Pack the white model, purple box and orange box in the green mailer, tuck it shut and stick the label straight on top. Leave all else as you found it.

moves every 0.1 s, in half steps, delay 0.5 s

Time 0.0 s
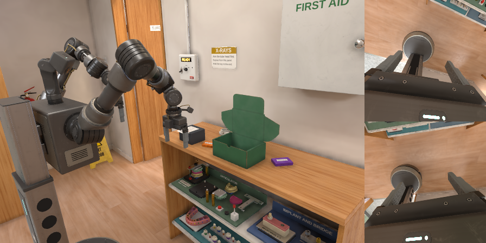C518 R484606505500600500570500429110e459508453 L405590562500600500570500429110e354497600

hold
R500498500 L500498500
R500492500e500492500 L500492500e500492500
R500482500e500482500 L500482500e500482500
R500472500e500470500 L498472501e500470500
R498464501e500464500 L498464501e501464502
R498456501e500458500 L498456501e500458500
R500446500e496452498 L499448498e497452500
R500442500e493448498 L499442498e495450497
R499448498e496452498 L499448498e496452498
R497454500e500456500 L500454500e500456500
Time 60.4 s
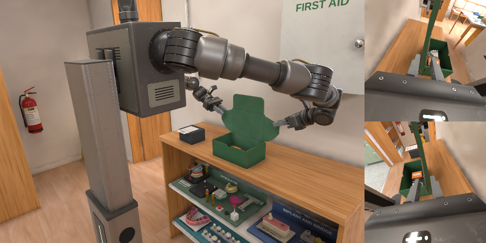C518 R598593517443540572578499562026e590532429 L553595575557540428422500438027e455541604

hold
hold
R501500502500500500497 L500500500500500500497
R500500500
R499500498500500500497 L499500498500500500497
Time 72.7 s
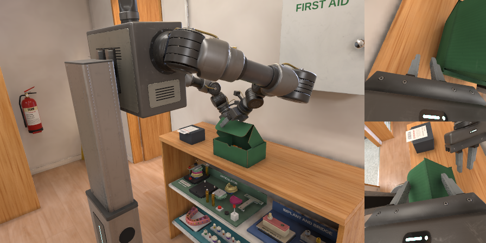C518 R548599543455571555578501562079e586536445 L570623572545578456428501430027e487539580

R496530495531500463497
R493530495528500465497
R492530494522502470497
R491530492516502479497
R488530492511500485497 L500500500
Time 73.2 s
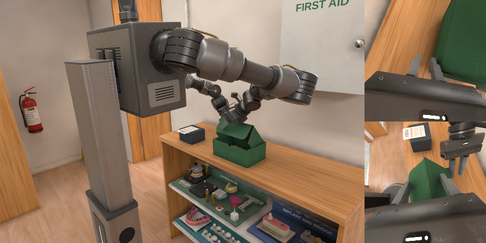C518 R548601543464570561577486562074e586538441 L569626569543579456427500431026e486541580

R488530492
R488520492495500507497
R488512492483500523500
R488510492470500536500e513470534
R488514492466500543500e511468543
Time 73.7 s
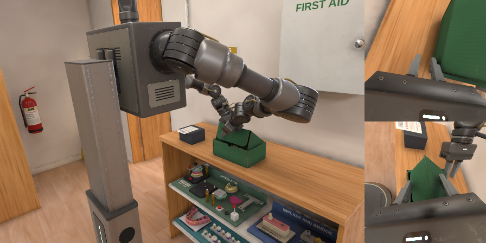C518 R546608541481563575570454556068e583549432 L569626568543579456427500431026e486541580

R491520492464500541500
R492526494472500535500
R495532497483500520497
R497534497
R499522498
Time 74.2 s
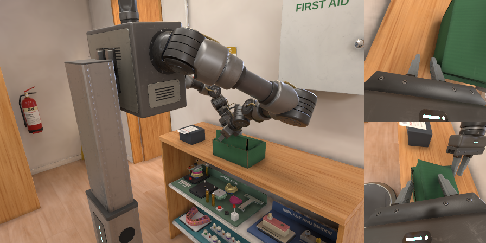C518 R544612539475566571573465558064e582550433 L569626568543579456428500431027e486541580

hold
hold
hold
hold
hold
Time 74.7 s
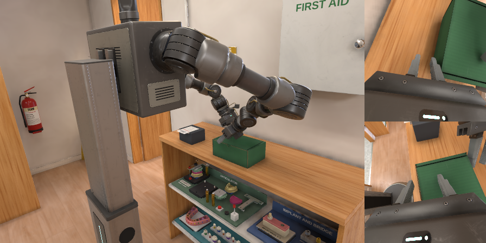C518 R542619538459571558578494562061e582548440 L569626569543579456428500431027e486541580

R510490497498500501497 L492492518
R526478493 L480486541503500497500
R549472492498498501497 L463486571513498491500
R562480489497498503497 L445490587525496483500
R572486486497498503500 L427494589534494476500
R572488483497498503497 L413494577539492472500
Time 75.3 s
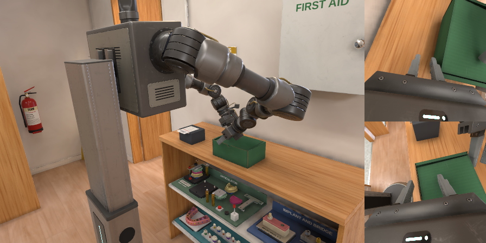C518 R542619538459570558578494562061e581549440 L569626568543579456428500431027e486541580

R572488483 L404486545537494473500
R575488483498498501497 L398474514532494475500e351502560
R575490483 L394468491527496479500e362496545
R571490484498498501497 L395468482526496481500e370496530
R564492485497498503500 L392468479526496481500
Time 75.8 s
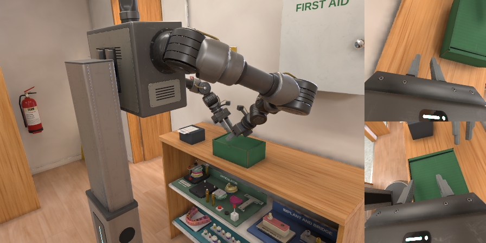C518 R554615536457571556578496563055e585543438 L559624584551580468430517431027e468541597

R553490488497498503497 L394466478524496482500
R532496494498500501500 L392466479524496482500
R513498497500500500497 L395466479526498481500
L394472478527498479500
R500500500500500500497 L397476478529496478500
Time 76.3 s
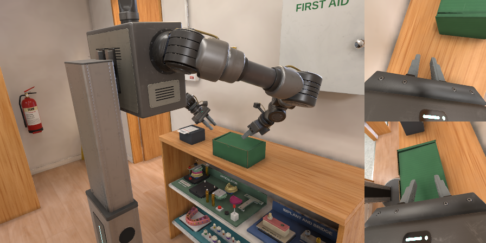C518 R572612531456571555577498564046e587537437 L534618589567573493440549437027e432542611

R500500500 L401494483533494474500
R500500500500500500497 L403514491541492470500e427564439
L416538501548492467500
R500500500500500500497 L429556506552490463500
L449558505548490467500
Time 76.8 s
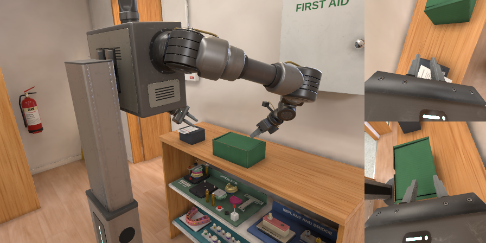C518 R579611530454571554576500565040e588535439 L508610585578562510452570448027e402543610

R500500500500500500497 L464552502537492473500
R500500500 L483530499523496483500
R500500500500500500497 L495514497
L500504497504500499500
R500500500500500500497
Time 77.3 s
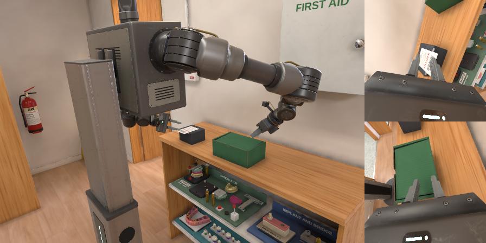C518 R579611530454571554576500565031e588535439 L486614584588535532474593473027e385557596

hold
R500500500500500500497 L502500499
hold
R500500500500500500497
hold
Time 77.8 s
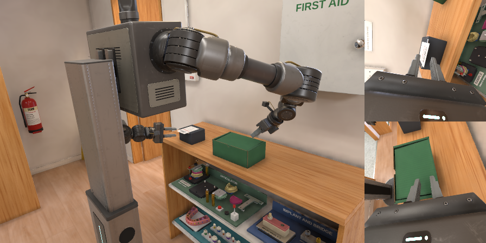C518 R579611530454571554576500565025e588535439 L481621585590517540486598489027e386568586

R500500500500500500497
hold
R500500500500500500497
hold
R500500500500500500497
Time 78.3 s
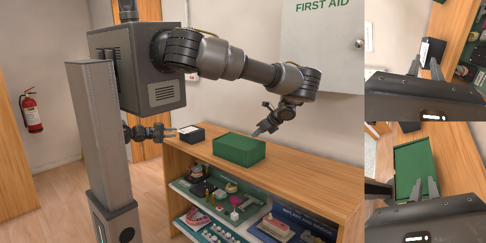C518 R579611530454571554576500565016e588535439 L481621585590517540486599490027e386568586

hold
R500500500500500500497 L501500502
L513504510
L526508518
L534508524
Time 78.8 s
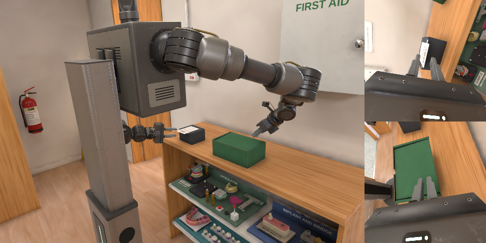C518 R579611530454571554576500565010e588535440 L481621584590517540486599490027e386568586

L533506527
L529502525
L525500520
L513500510
hold
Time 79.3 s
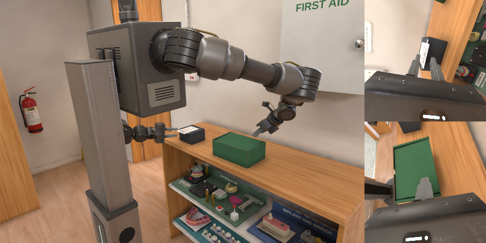C518 R579611530454571554576500565000e588535440 L484621586590517540486599490027e387568587

hold
L500498500500500500497
hold
L500500500
L500500500500500500497
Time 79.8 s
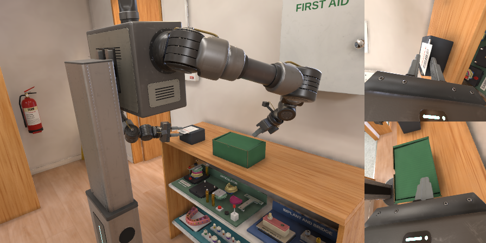C518 R579611530454571554576500565000e588535440 L490622591590517540486599490027e391569588

hold
L500500500500500500497
hold
L500500500500500500497
hold
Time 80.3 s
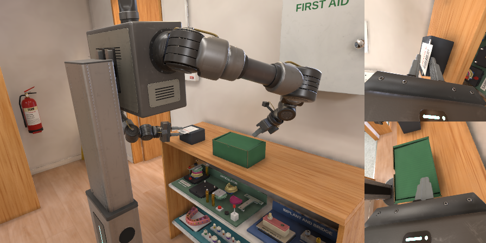C518 R579611530454571554576500565000e588535440 L490622591590517540486599490021e391569588

L500500500500500500497
hold
L500500500500500500497
hold
L499500498500500500497
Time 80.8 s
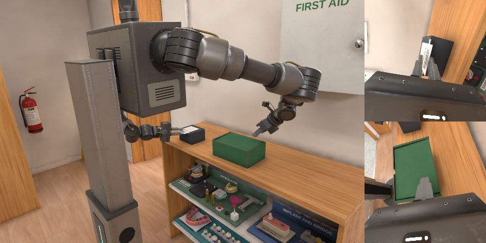C518 R579611530454571554576500565000e588535440 L491622591590517540486599490015e391569588

hold
hold
hold
hold
L497482497e499490511
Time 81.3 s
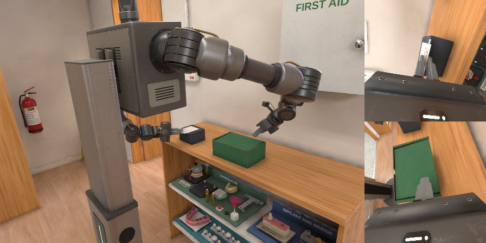C518 R579611530454571554576500565000e588535440 L491622591590517540486598490001e391569588

L496464495
L493438492
L498428486
L525436465
L556460439499498498500
R502500499 L578482422e564562464
L583494418e575568452
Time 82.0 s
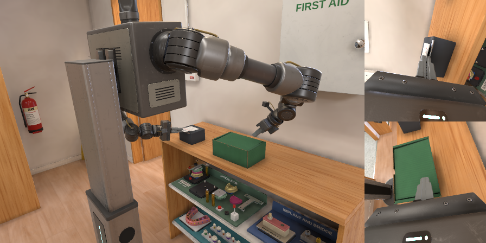C518 R579611530454571554576500565000e588535440 L490619591590517540486598490000e391567590

L586496416502498499500
L583498418e565572423
L583496415500498500500e566568417
L581496420e571556420
L583494418500498500500e572552412
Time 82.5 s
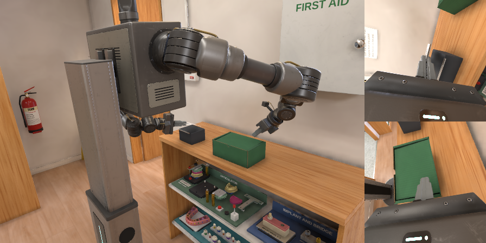C518 R579611530454571554576500565000e588535440 L498607581590517540486598489000e394570588

L584494417e568548402
L583494418500498500500e571538402
L581494417500498500500e579526408
L583496418500498500500e585516411
L581498420500498500500e582508414
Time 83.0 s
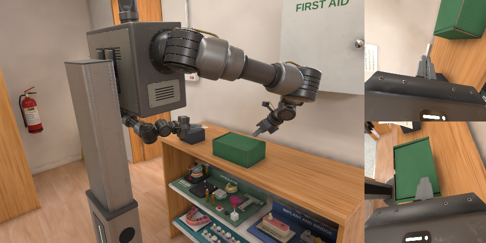C518 R579611530454571554576500565000e588535439 L519606561589517542487599489000e412586571

L575508430e574502423
L561518445
L541534470
L520544493498500501500
L507544508
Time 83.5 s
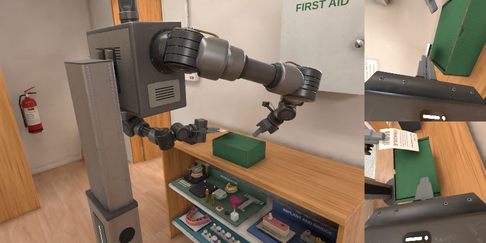C518 R579611530454571554576500565000e588535439 L539605541589516544487599489000e430595548

L504534507
L503520503500500500500
hold
hold
hold
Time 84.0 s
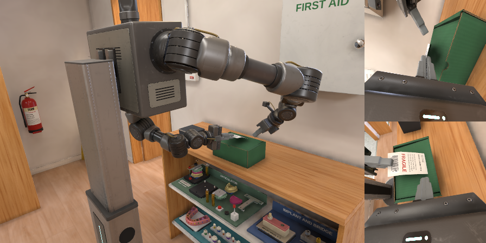C518 R579611530454571554576500565000e588535439 L553611530588516544487599489000e443595535

hold
R485504516 L498500501
R471508533
R452512555
R445512565
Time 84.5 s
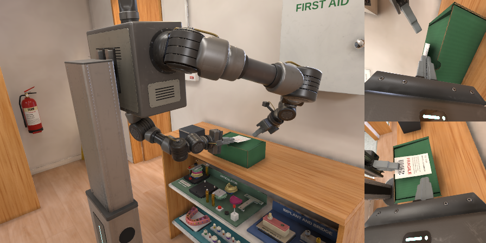C518 R579611530454571554576500565000e588535439 L553616530588517544487599489000e443595534

R449516557e482514547
R464520538
R483524517
R497524505
R500518500
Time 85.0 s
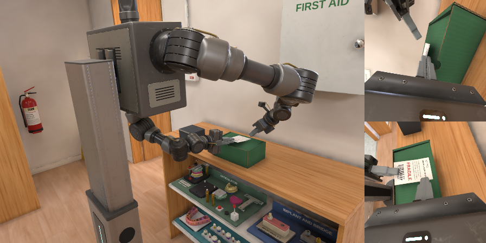C518 R574612535454571554576500565000e586537444 L553616530588517544487599489000e443595534

hold
hold
hold
hold
L500498500500500500510
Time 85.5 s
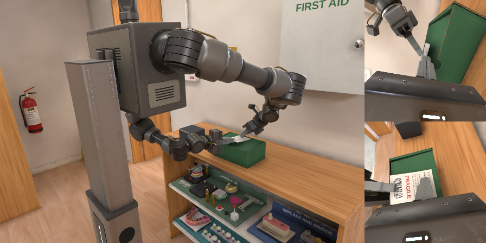C518 R567617544454571554576500565000e583540452 L553616531588517544487599489000e443595534

hold
L500496500
L500496500
L500496500
L497496500
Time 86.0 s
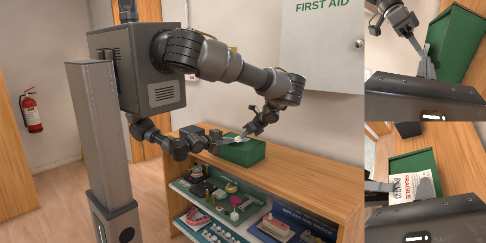C518 R567618544454571554576500565000e582540452 L553616530588517545487599489000e443595534

L484494493
R497504500 L468488488500500500540
R492492494 L455484497500500500540
R483484486 L448480516500500500540e461504531
R471484475 L438476545500500500531e449500557
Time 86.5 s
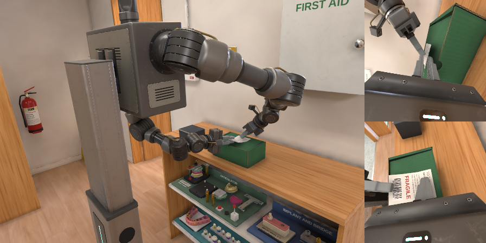C518 R567618544454571554576500565000e582540452 L553615530588517544487599489010e443595534

R461496467 L433470566e431498564
R469514474 L427468581e414496566
R484522487 L427468587
R496518498 L430468584
R497506500 L433470581
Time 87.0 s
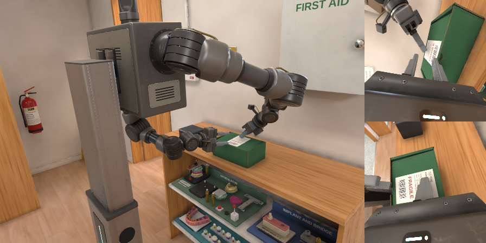C518 R565617543454571554576500565000e583540450 L545612530588517544487598489043e436596536

R493494495 L447476564
R483482486 L463484545
R469484474 L481490524
R462496464
R468516469
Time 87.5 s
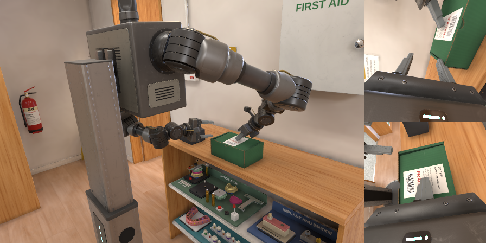C518 R560618538454571554576500565000e584542444 L528604548588517544487598489060e418594553

R485524486
R496520498
hold
R500508500
hold
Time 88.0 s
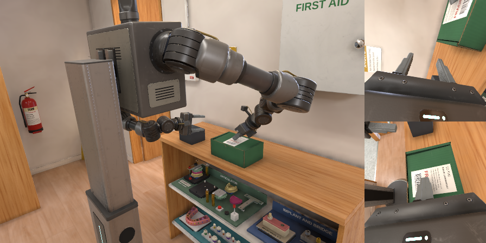C518 R554616534454571554576500565000e585543438 L520600558588517544487598489060e409590562

hold
R503488495499500498540
R510470487499500498540
R528456462500500500540
R546458434500500500540e523458435
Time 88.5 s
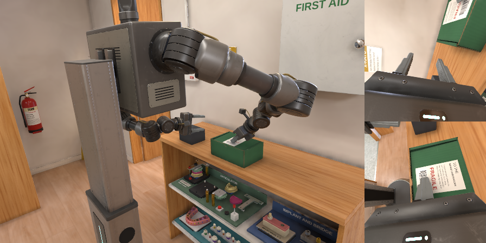C518 R553618532454570554576500565000e584545437 L520600558588517544487599489060e409590562

R559462412500500500540
R561466408500500500532
R561470408
R562470412
R560470414
R557472416
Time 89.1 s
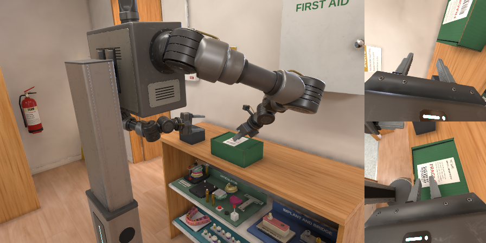C518 R557612525455571554576500565028e587540429 L520601558588517544487598489060e409590562

R548476433
R534484450
R518492474
hold
hold
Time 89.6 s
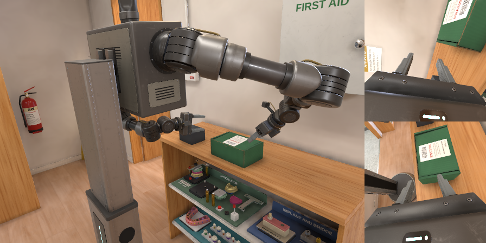C518 R572604503455571554576499565060e589530409 L520600558588517544487599489060e409590562

hold
hold
hold
hold
hold
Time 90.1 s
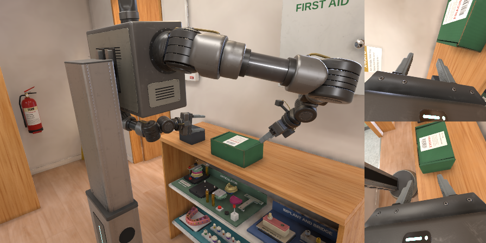C518 R580601492455571554576499565060e589526401 L520600558588517544487599489060e409590562

hold
hold
hold
hold
hold
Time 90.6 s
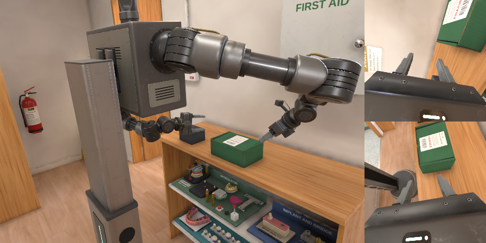C518 R580601493455571554576500565060e589526401 L520600558588517544487599489060e409590562

hold
hold
hold
hold
hold
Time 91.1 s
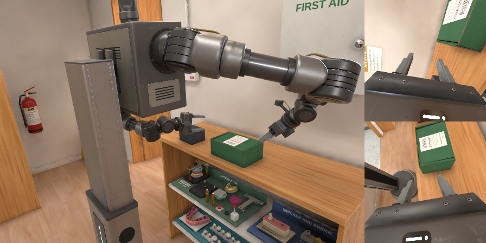C518 R580601493455571554576500565060e589526401 L520600558588517544487599489060e409590562

done
